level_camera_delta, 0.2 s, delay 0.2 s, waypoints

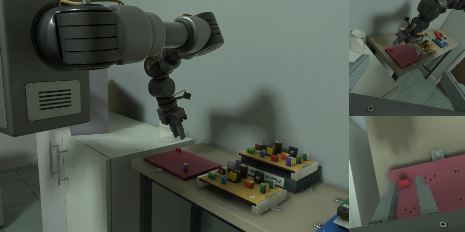R 28 300 1074, 33 90 28, 65 -1 -76, 27. L -428 54 1134, 94 28 -17, -13 -17 -98, 110. Base. Camera 387, 1 21 98, 100 -3 0

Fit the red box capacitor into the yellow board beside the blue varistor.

R496546511500500502500 L500499500 B500500500
